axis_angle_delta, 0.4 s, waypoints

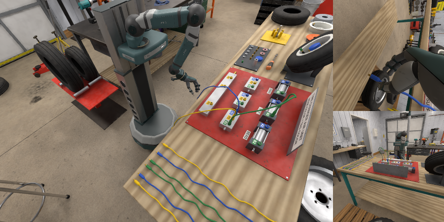R 393 155 757, 60 -27 -76, 31 95 -9, 26, tips 15 26 124, 24 67 126, 6 68 125. Base. Camera 806 -578 1570, -45 44 -78, 77 63 -8

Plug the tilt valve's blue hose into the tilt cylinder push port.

position: 2.4 0.2 -2.9; rotation: 0.71 -0.28 -0.65 6.4; thumb: 0.0 0.0 0.0; index: 0.0 0.0 0.0; middle: 0.0 0.1 0.0
base: 0.0 0.0 0.0
